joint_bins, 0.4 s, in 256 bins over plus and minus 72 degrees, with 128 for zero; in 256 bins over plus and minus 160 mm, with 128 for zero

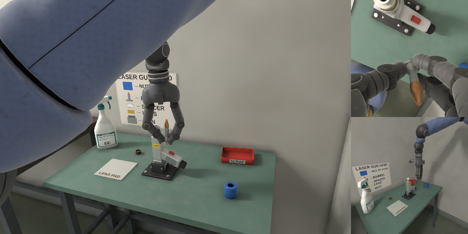R joints -18 126 13 126 -64 21 -124, 554 -494 187, 0 -3 -100, -9 -100 3, 6, tips 0 -15 176, 15 14 178, -15 14 177. Torso joints 439. Base. Camera -152 -473 525, 93 -7 -36, -10 -99 -6

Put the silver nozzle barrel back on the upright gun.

119 141 138 114 131 140 128 0 128 128 128 128 128 128 128 128 128 128 128 128 128
